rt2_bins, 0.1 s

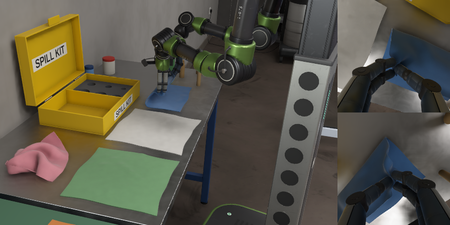R 509 -172 82, 0 0 -100, -47 -88 0, 0, tips 0 -11 146, 12 4 146, -12 4 147. L 458 31 82, 0 0 -100, 53 -85 0, 0, tips 0 10 146, 12 -4 147, -12 -4 147. Base. Camera -262 1413 713, 40 -81 -43, -89 -46 4

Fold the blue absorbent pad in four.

0 124 127 123 128 128 128 255 128 128 128 128 128 128 128 128 128 123 126 123 128 128 128 254 128 128 128 128 128 128 128 128 128 128 128 128
